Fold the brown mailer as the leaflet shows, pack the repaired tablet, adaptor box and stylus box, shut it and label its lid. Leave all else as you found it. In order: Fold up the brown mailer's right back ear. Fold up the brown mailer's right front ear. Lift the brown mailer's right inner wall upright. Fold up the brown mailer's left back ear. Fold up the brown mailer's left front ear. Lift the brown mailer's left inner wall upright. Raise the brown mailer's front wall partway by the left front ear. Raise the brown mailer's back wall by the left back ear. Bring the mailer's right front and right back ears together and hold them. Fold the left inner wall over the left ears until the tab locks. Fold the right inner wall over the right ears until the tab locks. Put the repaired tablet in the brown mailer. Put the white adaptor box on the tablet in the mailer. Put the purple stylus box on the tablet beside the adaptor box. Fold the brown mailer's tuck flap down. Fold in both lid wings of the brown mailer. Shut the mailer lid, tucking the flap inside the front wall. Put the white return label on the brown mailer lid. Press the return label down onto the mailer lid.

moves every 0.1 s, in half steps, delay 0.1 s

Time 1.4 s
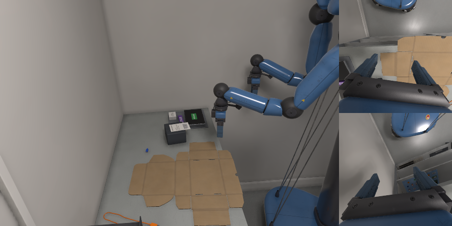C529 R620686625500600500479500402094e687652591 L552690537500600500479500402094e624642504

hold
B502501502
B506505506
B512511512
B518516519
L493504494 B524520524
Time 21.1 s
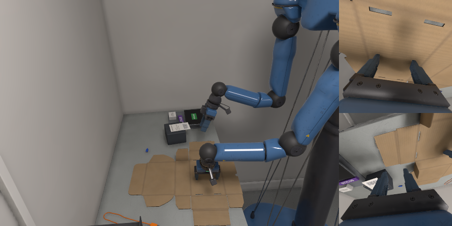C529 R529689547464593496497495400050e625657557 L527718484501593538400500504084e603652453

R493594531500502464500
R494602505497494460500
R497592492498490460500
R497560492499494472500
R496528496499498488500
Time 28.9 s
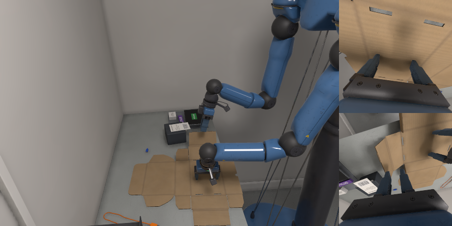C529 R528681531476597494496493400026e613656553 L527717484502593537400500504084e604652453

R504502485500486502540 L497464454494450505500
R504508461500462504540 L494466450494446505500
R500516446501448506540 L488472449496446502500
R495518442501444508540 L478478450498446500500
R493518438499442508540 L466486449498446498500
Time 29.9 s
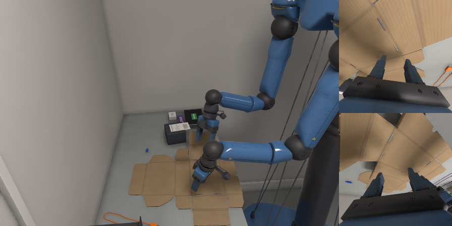C529 R526688507478594475570498429070e610656551 L513705458476595518440500420050e607653449

R498552450498444504500 L450510451500448486500
R498568462498442502500 L455520455500450482500
R499576472498444502500 L464528466497458476500
R500576480498450500500 L480534480496468468500
R500570484498456500500 L489530491498476468500
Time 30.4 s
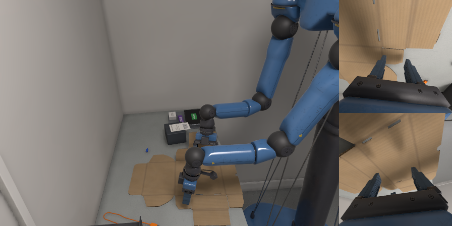C529 R526704494491593465597500476084e604654547 L500710446486599508484506401050e588645446

R501558490498474500500 L498518496498486480500
R502546498
R502532502
R502522502
R504524502
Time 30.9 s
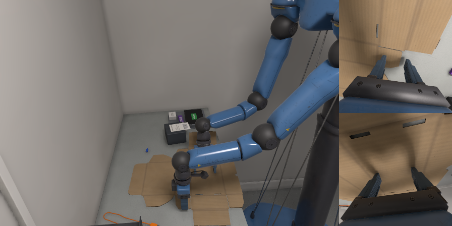C529 R526718492499593462600500497084e599653545 L499714445500600506497506400050e576637446

R504526502
hold
R504526502
hold
hold
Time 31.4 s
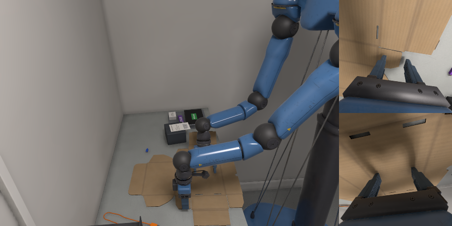C529 R526718492499593462600500497084e599652545 L499714445500600506497506400050e576637446

hold
hold
L492504499
hold
hold
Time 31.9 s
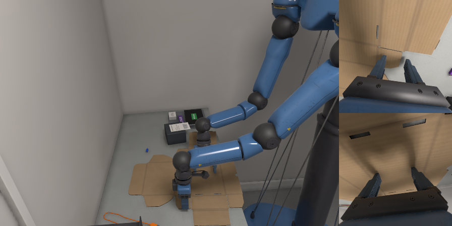C529 R526718492499593462600500497084e598652545 L499714445500600506497506400050e576637446

hold
L494522503
L491540507
L493532509
L495514509
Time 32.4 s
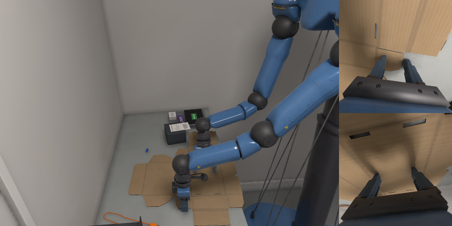C529 R526718492499593462600500497084e599652545 L498719446500600506497506400050e573634446

L497506510
L497504512
L497496508
L497484506
L497474508
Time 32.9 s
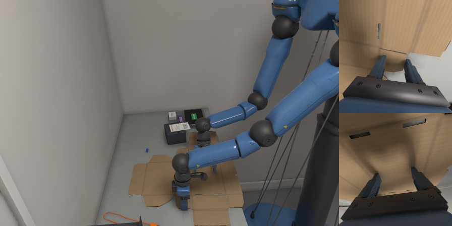C529 R526718492499593462600500497084e598652545 L498718447500600505497505400051e573634447

L497470512
R504526502500500500500 L498472516
L498474518
L498474522
L499476528
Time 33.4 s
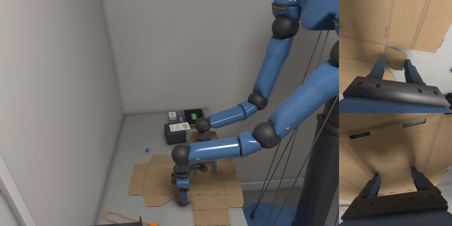C529 R526718492499593462600500497084e598652545 L498709450500600505497505400051e576637448

L499472540
L498470553
L499480563
R504526502 L499496566
L499514566
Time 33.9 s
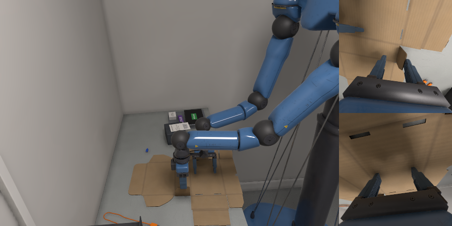C529 R526718492499592462600500497084e598652545 L499701463500600505497505400050e578638453

L499532564
L498548557
L499558546
L496560537504502500500
L497556527
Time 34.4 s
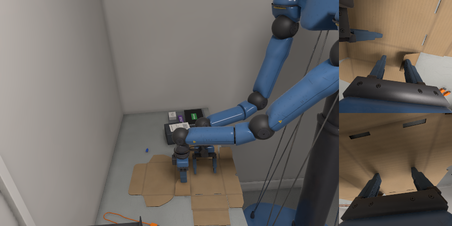C529 R526718492499592462600500497084e599653545 L499712479500600506496506400050e575635461

L498536516
L496508504
L495466494
L496432482
L496424460
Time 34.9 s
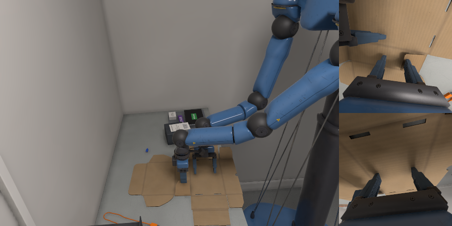C529 R526718492499592462600500497084e599652545 L499708480500600506496506400050e576636460

L497434440500500500500
L514458428501498510500
L536482424502496520500
L556496429500496520500
L567504436500498514500
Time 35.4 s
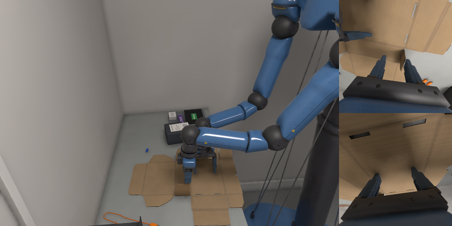C529 R526718492499592462600500497084e599653545 L505698463489599507497507400050e587644453

L577516447499500506500
L582524459
L584526462498502496500
L587526464497502494500
L587528464497500492500
